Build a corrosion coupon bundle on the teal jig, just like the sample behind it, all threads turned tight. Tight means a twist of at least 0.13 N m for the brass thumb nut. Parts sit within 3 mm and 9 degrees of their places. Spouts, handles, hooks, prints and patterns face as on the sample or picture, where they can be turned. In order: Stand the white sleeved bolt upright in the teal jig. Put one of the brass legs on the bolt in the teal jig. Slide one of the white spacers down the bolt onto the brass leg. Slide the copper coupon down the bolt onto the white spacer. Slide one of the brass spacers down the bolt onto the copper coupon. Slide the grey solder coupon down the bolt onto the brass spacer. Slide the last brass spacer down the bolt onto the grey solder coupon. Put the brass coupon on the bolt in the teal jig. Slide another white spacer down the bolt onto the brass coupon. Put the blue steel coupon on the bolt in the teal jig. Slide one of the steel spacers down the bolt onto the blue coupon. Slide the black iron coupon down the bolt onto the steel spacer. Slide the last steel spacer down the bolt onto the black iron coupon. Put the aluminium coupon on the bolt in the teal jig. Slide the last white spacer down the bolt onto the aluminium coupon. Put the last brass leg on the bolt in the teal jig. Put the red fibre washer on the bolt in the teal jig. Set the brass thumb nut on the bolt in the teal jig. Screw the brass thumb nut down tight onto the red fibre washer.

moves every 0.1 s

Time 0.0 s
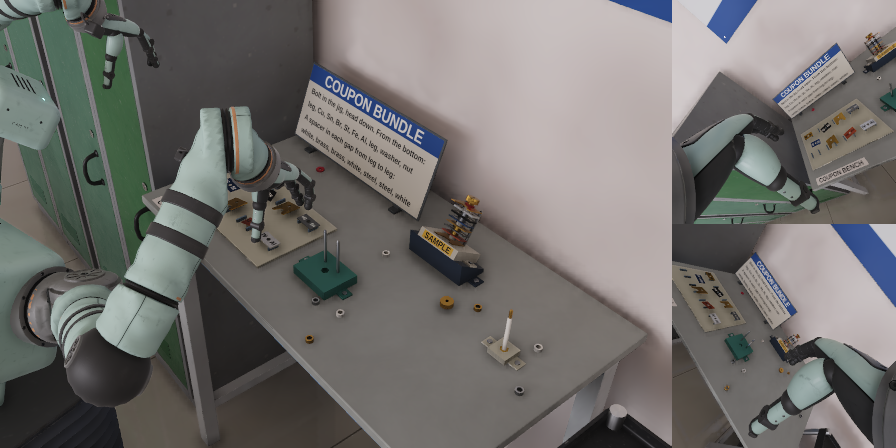C538 R486660463500600500561500579081t513490603i518589604m503590605e440662398 L420644544500600500439500421081t513510603i518411604m503410605e348631562

R498498500 L498499500
R497494499e498494499 L497494498e493490493
R497486497501500499500e491481497 L496485496501500499500e482473482
R496478496e484467494 L495477496e479464478
R496476497e485461495 L496476498e485466482
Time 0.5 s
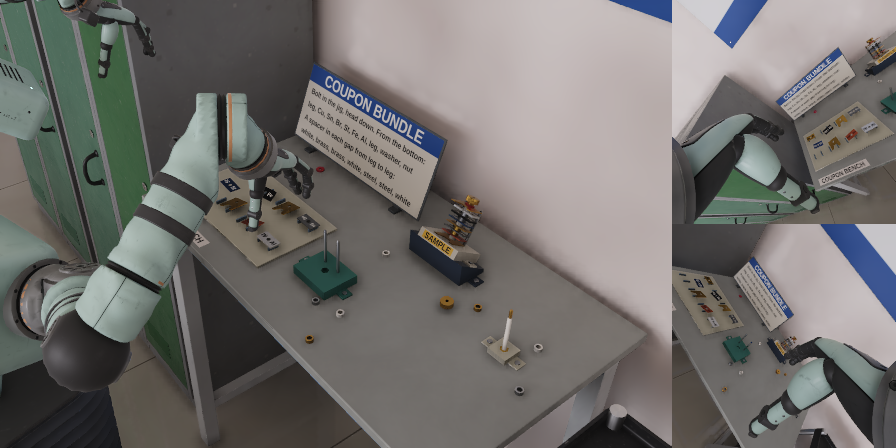C538 R485653462501600501561499579081t513490603i518589604m503590605e435654397 L419637542501600501439501421081t513510603i518411604m503410605e342621555

R499482501e491465498 L499482502e492474489
R502492504499500501500e497478500 L502493505499500500500e498486496
R503500505e501492502 L503501506499500501500e501496499
hold
L499499500
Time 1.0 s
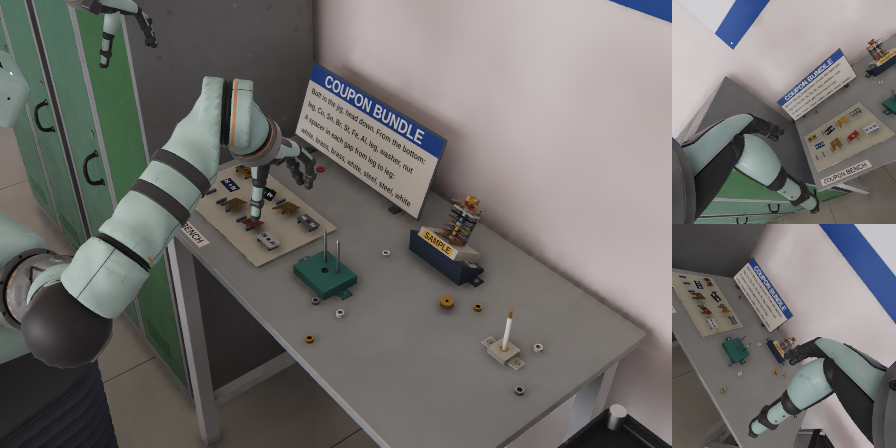C538 R486651464500600499561501579081t513490603i518589604m503590605e433644397 L421635544499600500439500421081t513510603i518411604m503410605e339614552

hold
hold
B500497498
B501487491
B501474481
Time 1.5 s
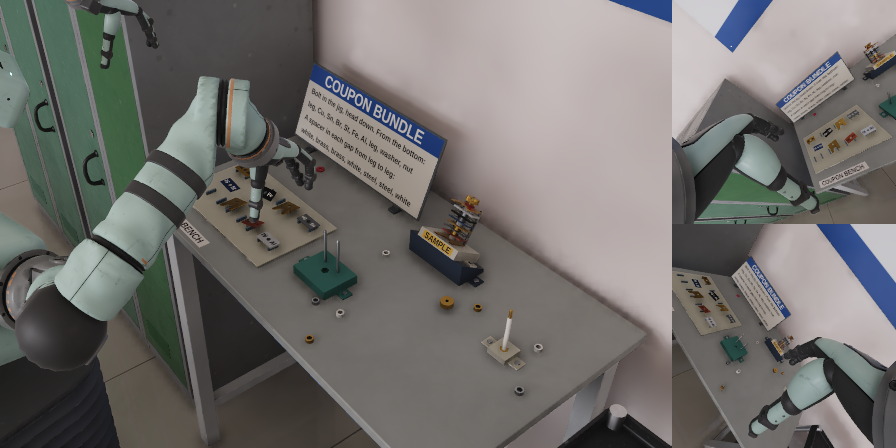C538 R487649460501600499563500578081t513490603i518589604m503590605e433644394 L423634541500600500438500422081t513510603i518411604m503410605e342614550

B501461472
B501450466
B502443461
B501440458
B501440457
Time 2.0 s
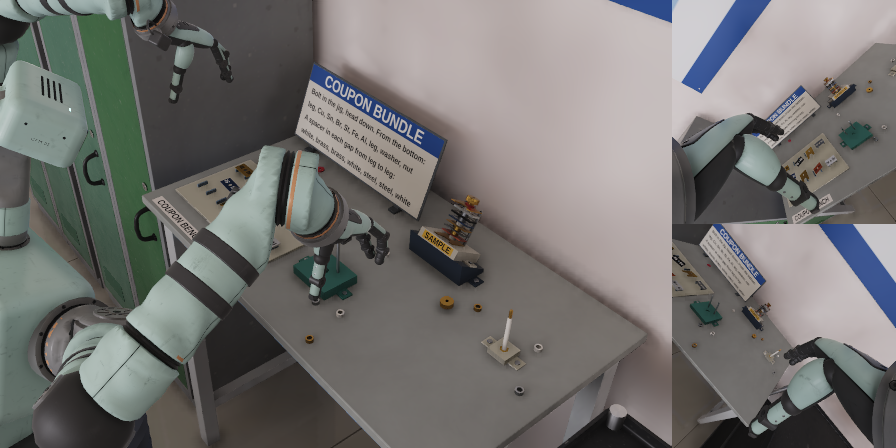C538 R510651420500600500573500568081t513490603i518589604m503590605e444644366 L458635509500600500427500431081t513510603i518411604m503410605e375613533

B501444460
B501450465
B501460472
B501472480
B501486490
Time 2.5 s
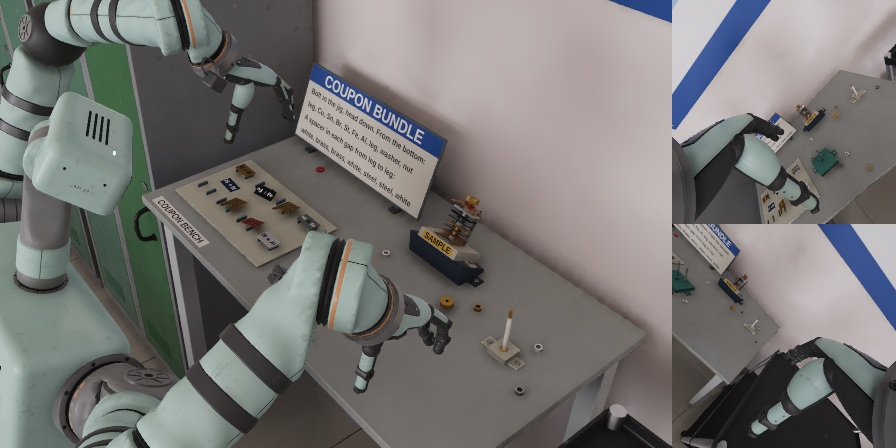C538 R521651388500600500580500560081t513490603i518589604m503590605e451644340 L479634483499600501420500440081t513510603i518411604m503410605e401613514

hold
hold
hold
hold
hold
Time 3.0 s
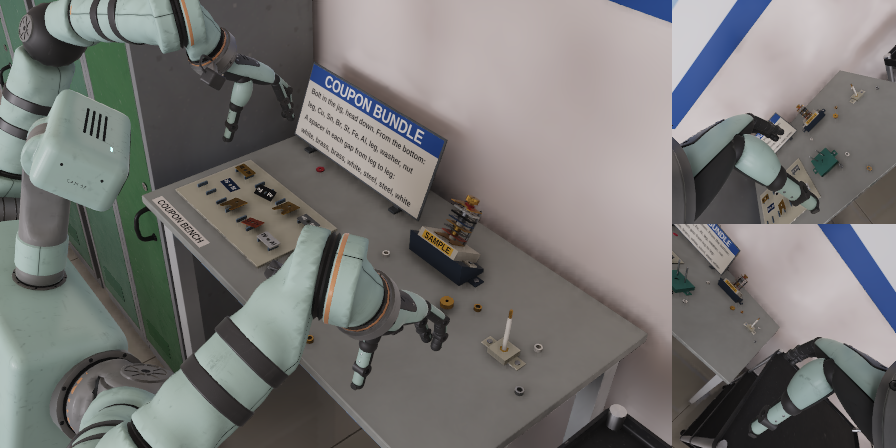C538 R520650389500600500580500560081t513490603i518589604m503590605e451644339 L479634484500600500420500440081t513510603i518411604m503410605e403614513

hold
hold
hold
hold
hold
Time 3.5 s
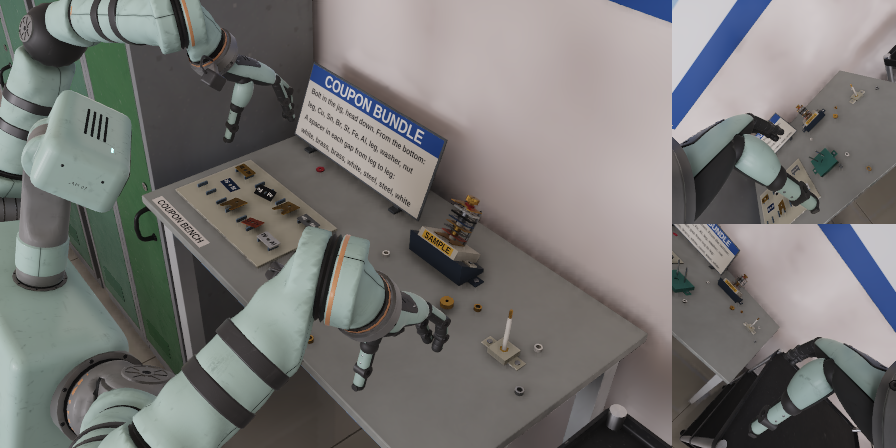C538 R520650389500600500580500560081t513490603i518589604m503590605e451644339 L479634484500600500420500440081t513510603i518411604m503410605e403614513

hold
L501499501501501499500
L505499503501503498500
L509499506502505497500e504503505
L513499508504508495500e504504506
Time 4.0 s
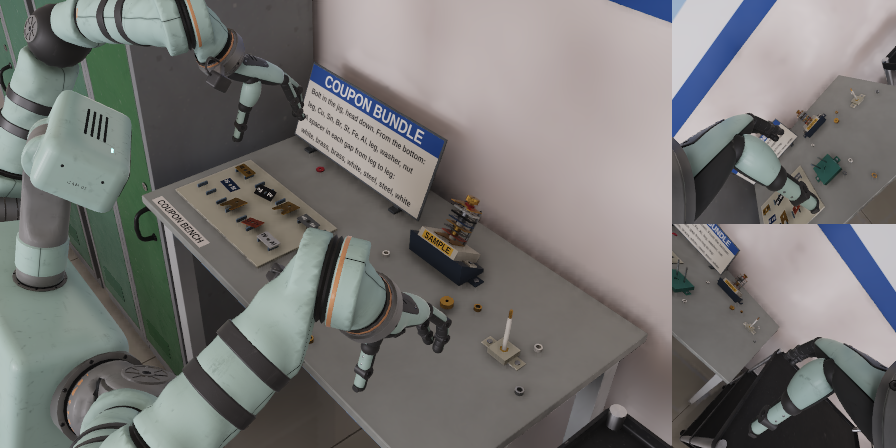C538 R521650389500600500580500560081t513490603i518589604m503590605e451644339 L483634485503600503417504445081t513510603i518411604m503410605e404614514

L517499509505510493500e505506508
L521499510507512492500e506507511
L525497512509515490500e507508512
L528495513512518488500e507510514
L530495514516520487500e508512516
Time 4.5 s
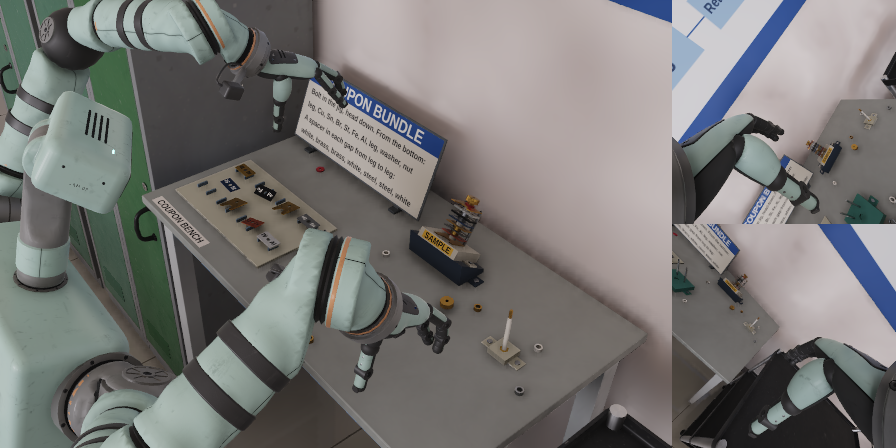C538 R521650389500600500580500560081t513490603i518589604m503590605e451644339 L498634492523596517408527473081t513510603i518411604m503410605e407618520

L532492515520522485500e508512517
L533489514524524484500e508514518
L532488512529525482500e509516520
L529486510534526480500e508518521
L525485507540527479500e507519522
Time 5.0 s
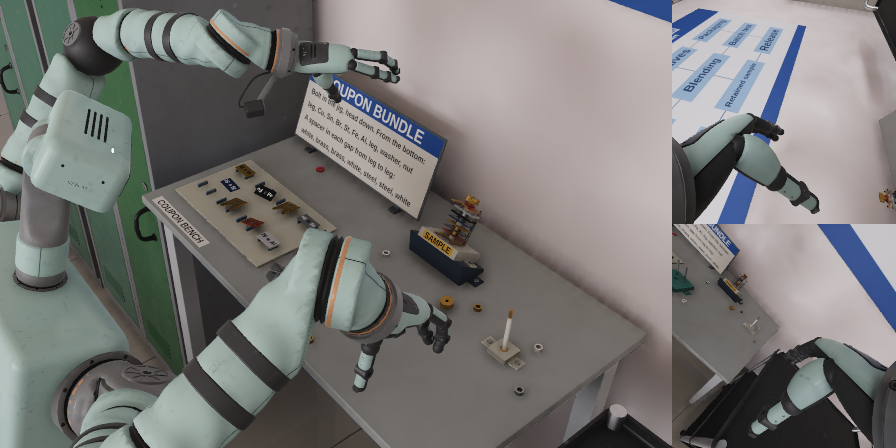C538 R521650389500600500580500560081t513490603i518589604m503590605e451644338 L517627499564564542423552538081t513510603i518411604m503410605e411625529

L521486502545527478500e507522522
L515487496549527476500e506522521
L507492492553526474500
L499498487557525473500
L491505485559523472500
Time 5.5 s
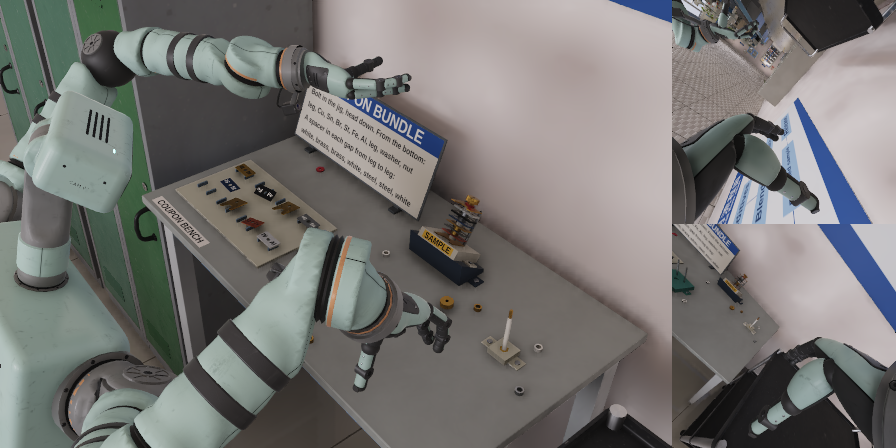C538 R521650389500600500580500560081t513490603i518589604m503590605e451644339 L523621495595485526474501596081t513510603i518411604m503410605e412636541

L484514486561521472500
L479524490563519474500
L477533498564516477500
L477541510564514480500e483499510
L477545523563512485500e479496509
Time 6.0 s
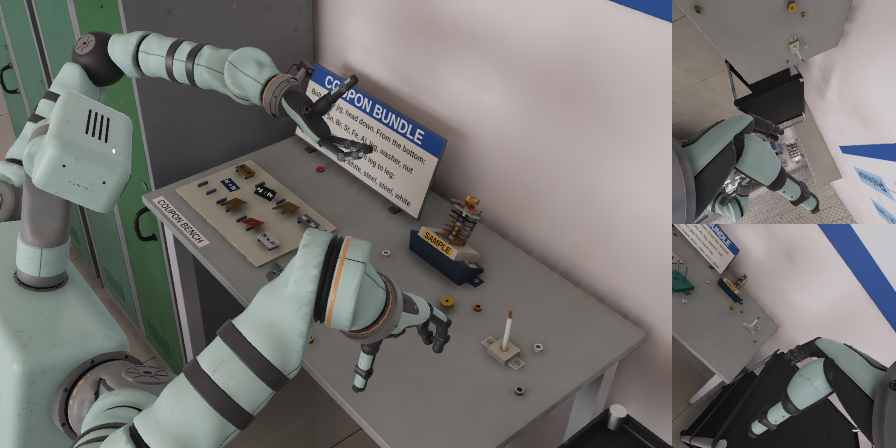C538 R521650389500600500580500560081t513490603i518589604m503590605e451644339 L512638492577458452480413546081t513510603i518411604m503410605e406640549

L477549537562510490500e477492506
L476549549561508495500e475492505
L474547558558507500500e475493504
L471544566554506504500e476493503
L469538570550505508500e477494502
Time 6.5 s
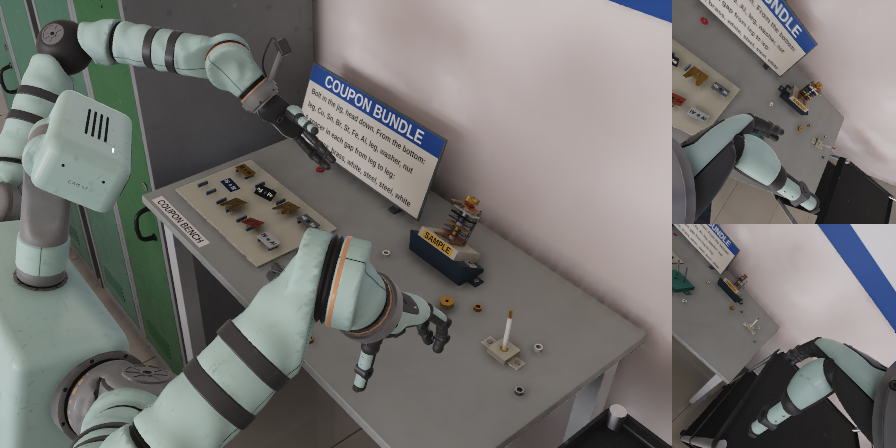C538 R521650389500600500580500560081t513490603i518589604m503590605e451644338 L497666522565526429477418448081t513510603i518411604m503410605e391636552

L466531571546503511500e479496502
L464525570541502512500e480498502
L463519567537501513500e482498501
L463514562532500514500e484499501
L465509555528499514500e487499501
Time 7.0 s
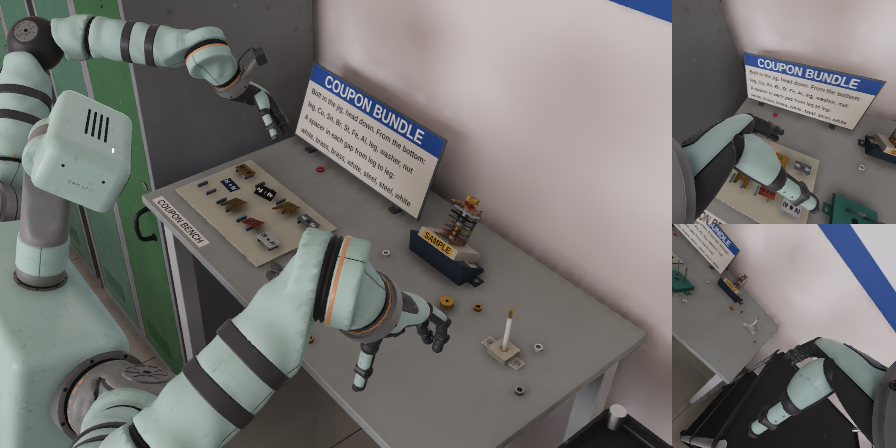C538 R521650389500600500580500560081t513490603i518589604m503590605e451644339 L477681559549580465488466407081t513510603i518411604m503410605e378635553

L467505547524498513500e489499500
L470502539520498511500e490500500
L474501533517498510500e492501501
L479500526513498508500e495501501
L484498518509498506500e497500500
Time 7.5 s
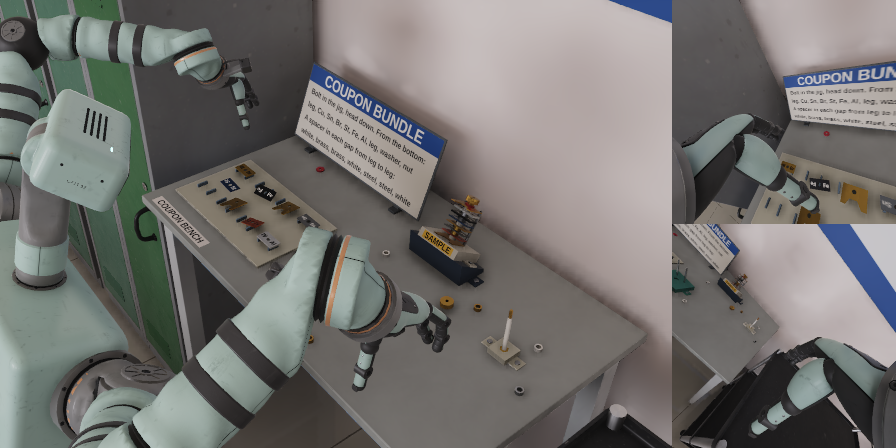C538 R520650389500600500580500560081t513490603i518589604m503590605e451644338 L463683579533594494495496400081t513510603i518411604m503410605e372636554

L489498511506499504500
L494498506504499502500
hold
hold
hold
hold
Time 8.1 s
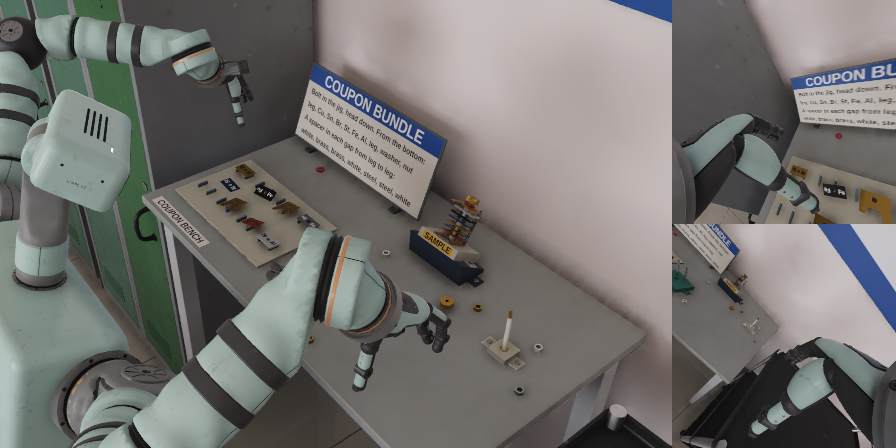C538 R521650389500600500580500560081t513490603i518589604m503590605e451644338 L461683582531595499496500400081t513510603i518411604m503410605e371636554

L498498499
L498497499
hold
L499498499
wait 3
Li499500500m500511500
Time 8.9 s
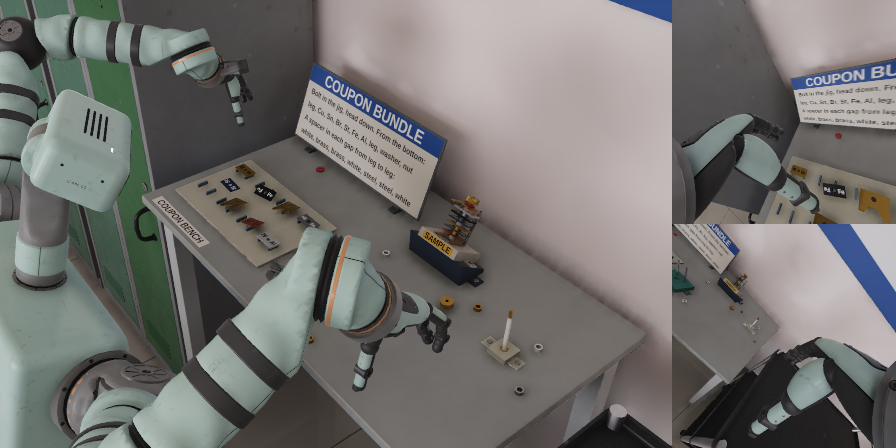C538 R521650389500600500580500560081t513490603i518589604m503590605e451644338 L461682582531595499496500400081t513510603i518411604m503410605e371636554

Li497500500m500533492
Li496500500m501548473
Li496500500m502541461
Lm502521465
hold
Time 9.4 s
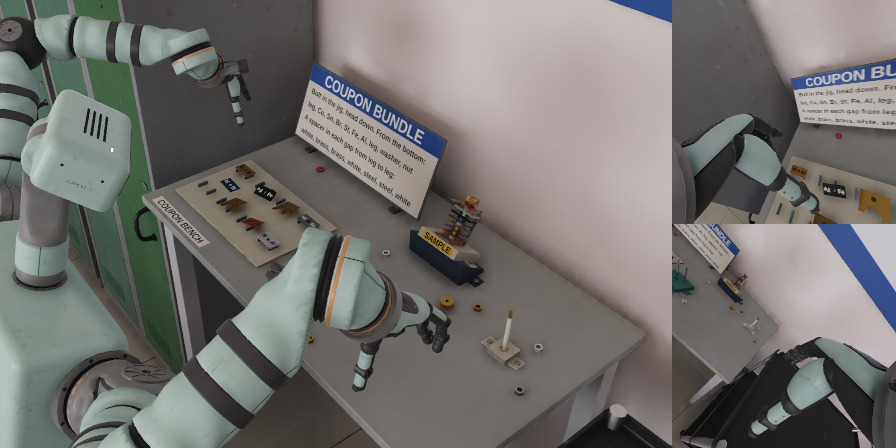C538 R521650389500600500580500560081t513490603i518589604m503590605e451644338 L461682582531595499496500400061t513510603i513412604m505462570e371636554

hold
hold
hold
R501499500500500499500
R506501502500500498500
R513504503499499497500
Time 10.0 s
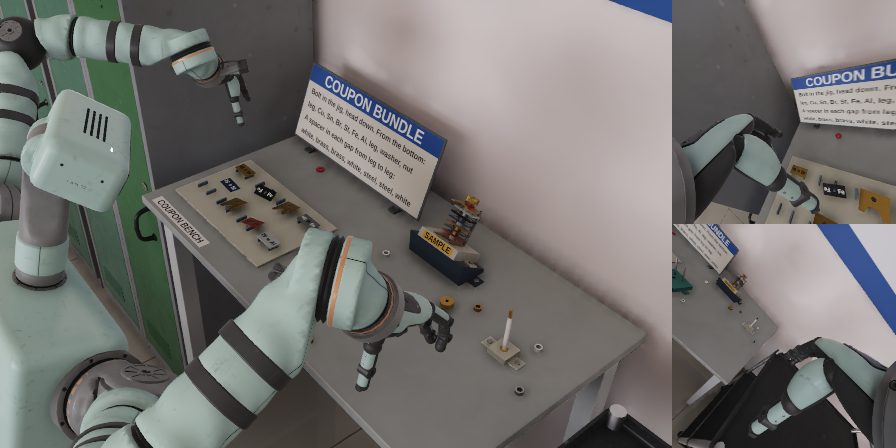C538 R522650389501600500580499560081t513490603i518589604m503590605e452644338 L461682582531595499496500400060t513510603i513412604m505463563e371636554

R519506505498498495500
R525508507498498493500
R530510511498497492500
R535512515498496489500
R539514519497495487500
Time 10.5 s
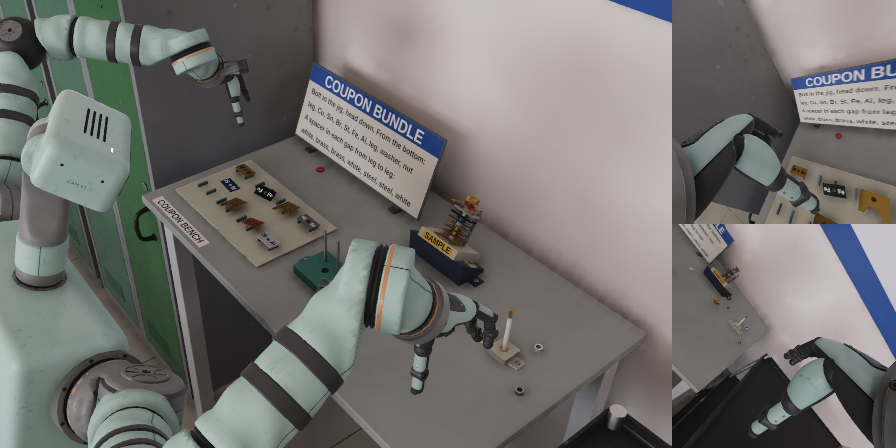C538 R538656395515599496576491564081t513490603i518589604m503590605e464647339 L461682582531595499496500400060t513510603i513412604m505463563e371636554

R542514525496493485500
R543514532496491482500e541517509
R543514541496488479500e543520512
R541513550496485476500e543520517
R536512560496483474500
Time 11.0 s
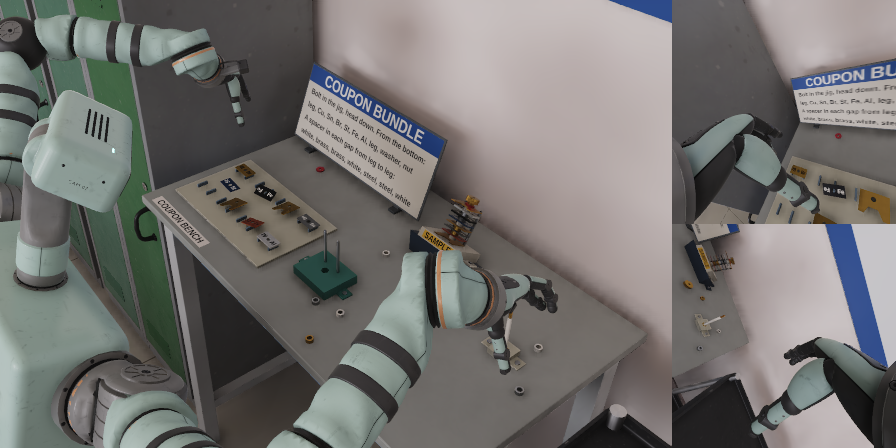C538 R563664414548588495556474579081t513490603i518589604m503590605e485656345 L461682582531595499496500400060t513510603i513412604m505463563e371636554

R527510571497480472500
R516508582497476469500e543524531
R502506590497472467500e540524535
R488500592497470463500e536523539
R479490584495470456500e529520537
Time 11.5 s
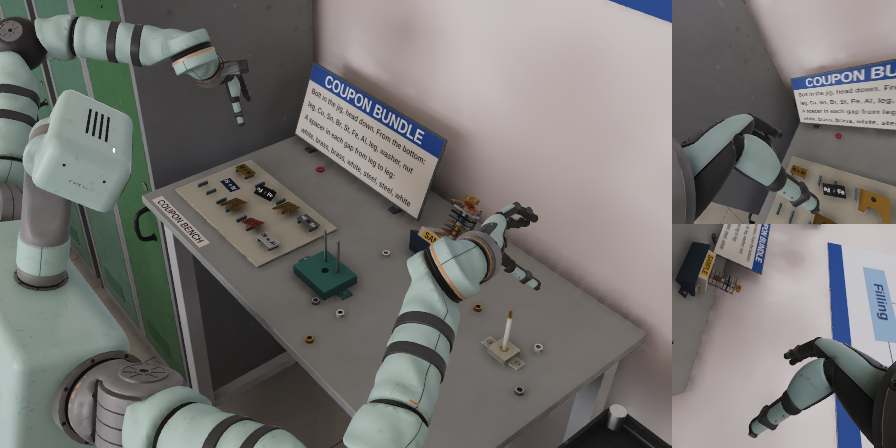C538 R571667460585548523495464593081t513490603i518589604m503590605e507668362 L461682582531595499496500400060t513510603i513412604m505463563e371636554

R476476569490472446500e522509534
R474465553485475436500e513495528 Le503498499
R469464542481478429500e506485524
R464472536479479425500
R459483531477478425500
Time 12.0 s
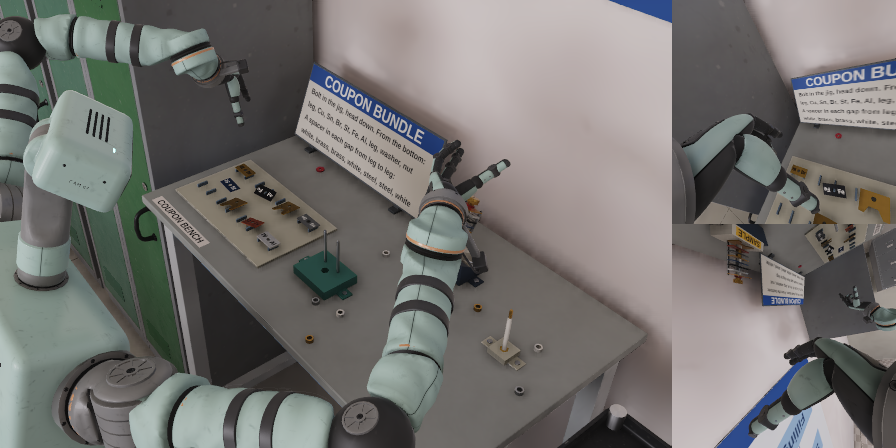C538 R555650490566459563449538577081t513490603i518589604m503590605e513664376 L461682582531595499496500400060t513510603i513412604m505463563e370635554

R458499525476478427500
R462513517474478429500
R470524508471477432500e495476515
R481531497469477437500e492473513
R492535487467478443500e491474513
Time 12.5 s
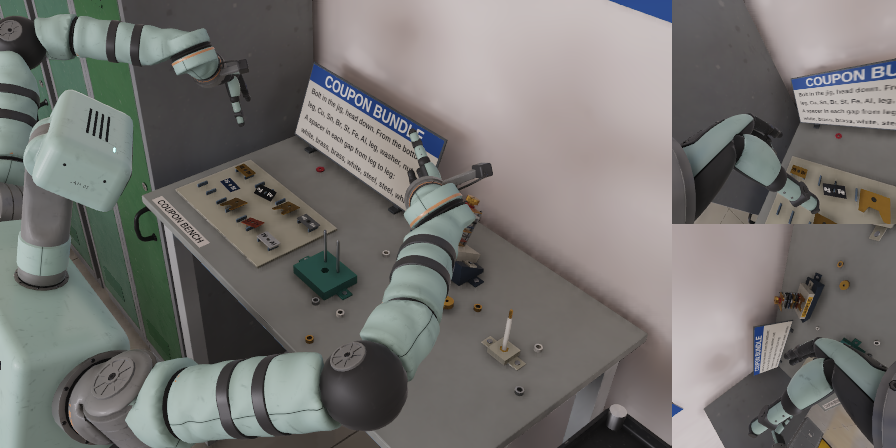C538 R535660499471478593524592530081t513490603i518589604m503590605e510651383 L461682582531595499496500400060t513510603i513412604m505463563e370635554

R502537479465480449500e491476513
R509534475464483457500
R512528473464486465500
R515522471465490470500
R517515471468493473500
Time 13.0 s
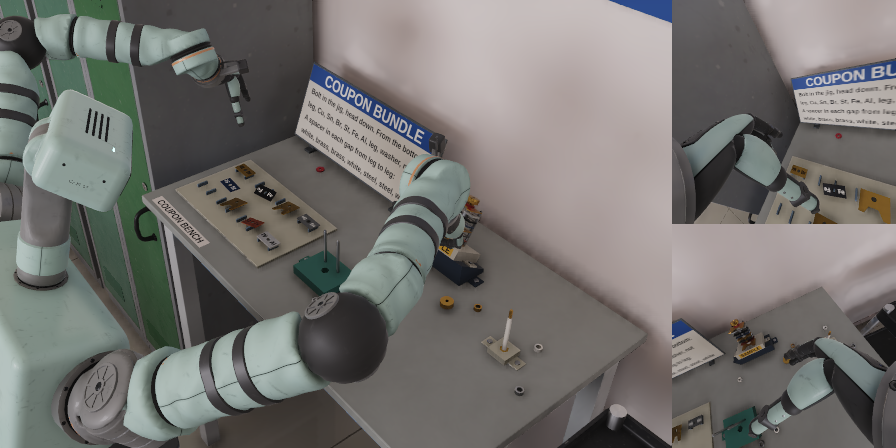C538 R540680484460564565582557495081t513490603i518589604m503590605e505639388 L461682582531595499496500400060t513510603i513412604m505463563e371635553

R518507471471495476500e494488514
R518500472474498479500e495490512
R518495475477500482500e494490512
R515491478480500484500e494491511
R512490481484501487500e496493510
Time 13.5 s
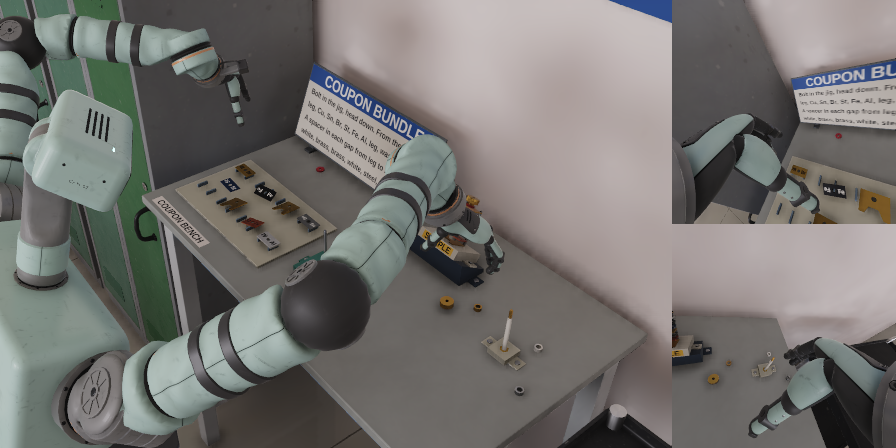C538 R551681468489596525597516481081t513490603i518589604m503590605e501633393 L461682582531595499496500400060t513510603i513412604m505463563e371635554

R509490485488501490500e496494508
R506491489491501492500e498496507
R504494492494501495500
R502496496497500497500
R500498499499500499500
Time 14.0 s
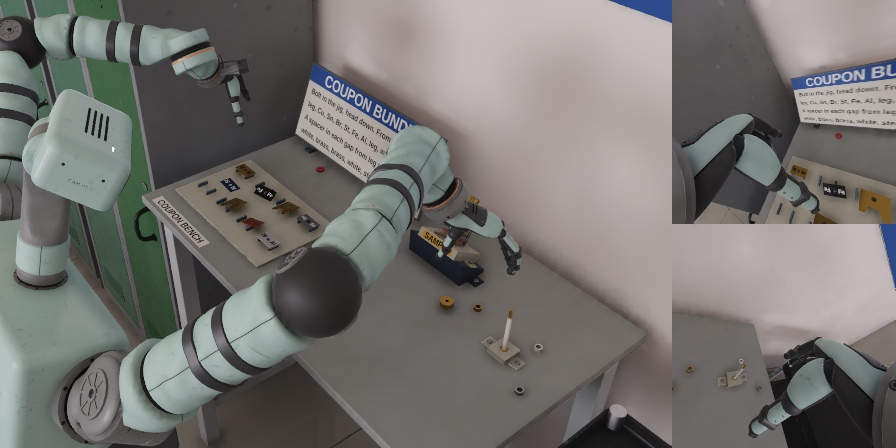C538 R556678462502599510598500478081t513490603i518589604m503590605e499630394 L461682582531595499496500400060t513510603i513412604m505463563e371635553

hold
hold
hold
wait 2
R498498498
R498497498
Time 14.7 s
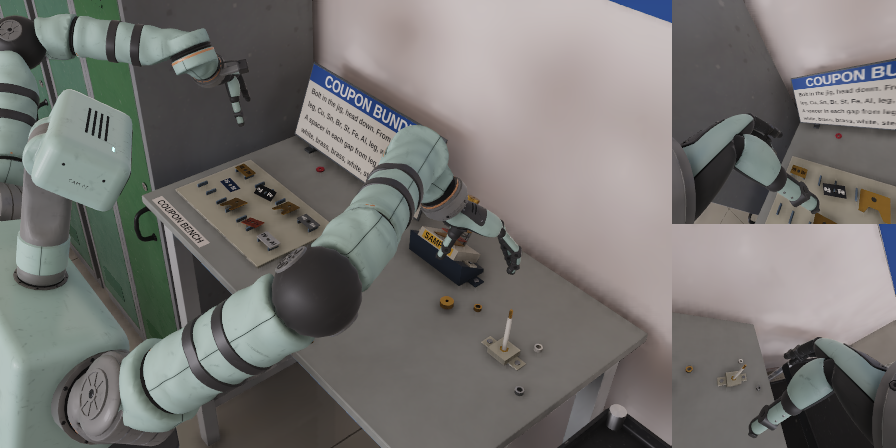C538 R555677462502599510598500478081t513490603i518589604m503590605e499630394 L461682582531595499496500400060t513510603i513412604m505463563e371635553

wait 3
R499499499
Ri499500500m500489500
Ri497500500m500467492
Ri496500500m501452473
Ri496500500m502459461
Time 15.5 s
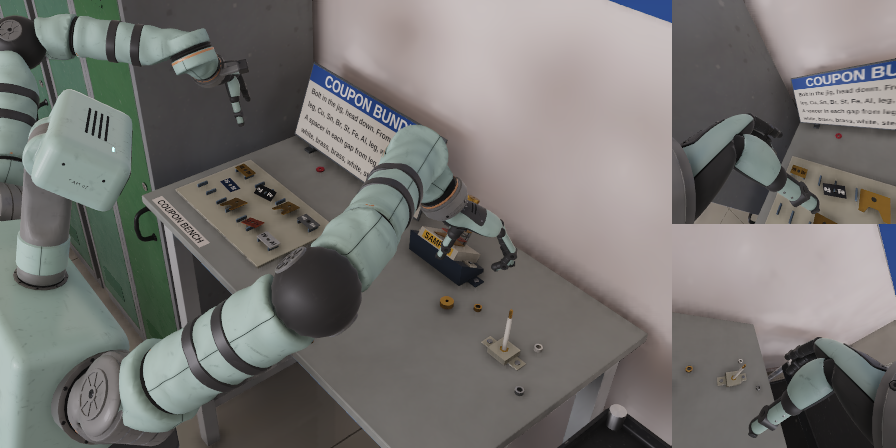C538 R555677462502599510598500478071t513490603i515589604m503558597e499630394 L461682582531595499496500400060t513510603i513412604m505463563e371635554

Rm502479465
hold
hold
hold
R504506501500501500500t500504501i500495501e507507506
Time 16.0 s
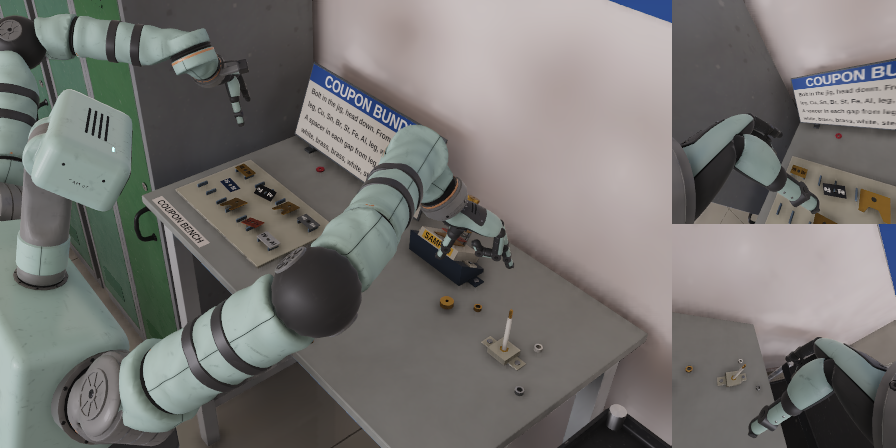C538 R555677462502599510598500478060t513490603i513588604m505537563e499630394 L461682582531595499496500400060t513510603i513412604m505463563e371635554

R510515502500503500500t500508500i500490497e513514509
R517525504500505500500t500511496i500488492e518521513
R521532506500506500500t500513490i500490489e518523518
R523536507500506500500t500513487i500491488
R523535507501506499500t500511490i500490493
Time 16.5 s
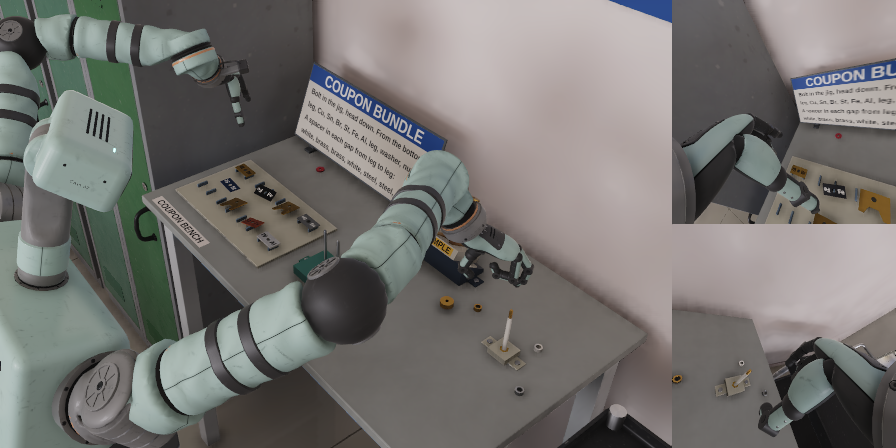C538 R565692465502600509595501470036t513506596i513571595m505537563e507640401 L461682582531595499496500400060t513510603i513412604m505463563e371635554

R519530505501506499500t501511494i501490496
R515525504500505499500t501510498i501491499
R512518503500503499500t501511499i501495500
R508512502501502500500i501495500
R503505500t500503500i500499500
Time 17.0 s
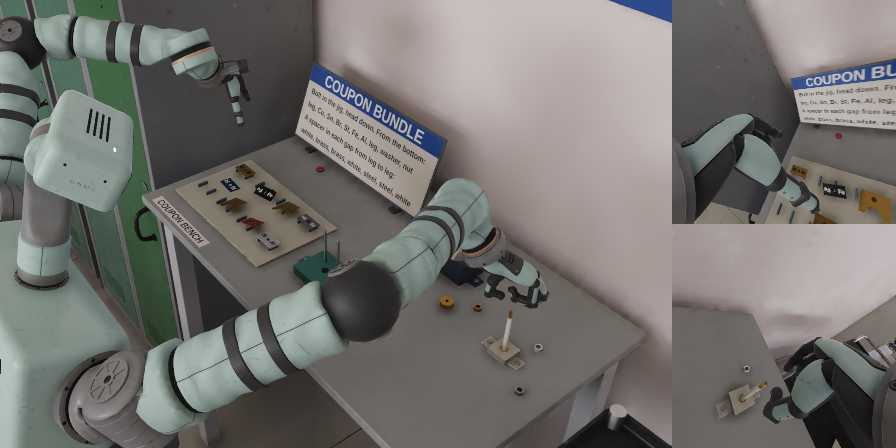C538 R574706468503599510592501462015t514521591i514559592m505537563e511648409 L461682582531595499496500400060t513510603i513412604m505463563e370635554

R500500499t500500499i501493498m500500499
Rt500496500i500498500m500499500
Rt500501500i500498500
R499500500t501506498i501495498m500500499
R500505502t500501500i500500501m499500500
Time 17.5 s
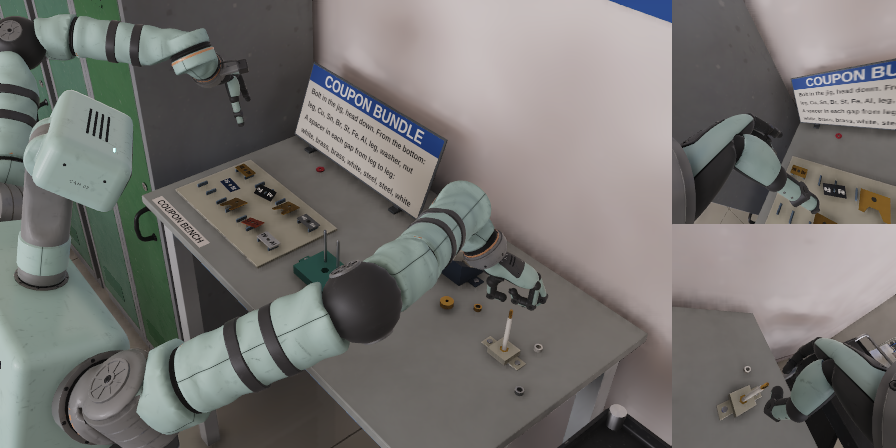C538 R574706468504599510592501462011t514522590i515554591m505536562e511648409 L461682582531595499496500400060t513510603i513412604m505463563e370635554

R501511503499500499500t500502499i500497499
R500514503t500499501i499503501m500500501
R500515501
R499515500t500500501
R499514499
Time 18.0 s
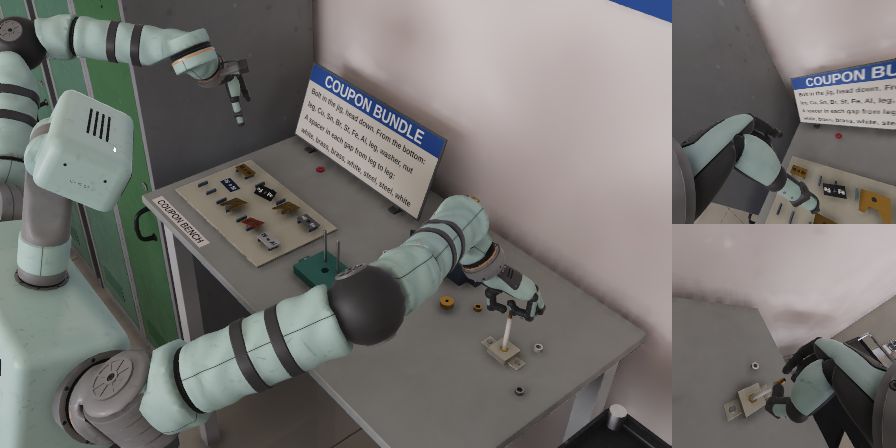C538 R575714469504599509592499462010t514523590i514555591m505536562e512652411 L461682582531595499496500400060t513510603i513412604m505463563e370635554

R499511499
R499508499
hold
hold
hold
Rt500505500i500496501
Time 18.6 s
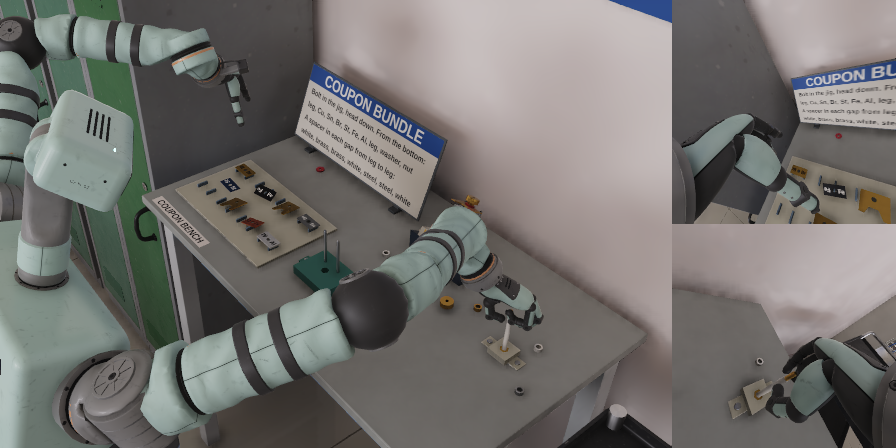C538 R575719469504599509592499462010t514524591i514556591m505536563e513654411 L461682582531595499496500400060t513510603i513412604m505463563e370635554

hold
Ri500495500
Ri501494500
Ri501494500
Rt500501500i501495500
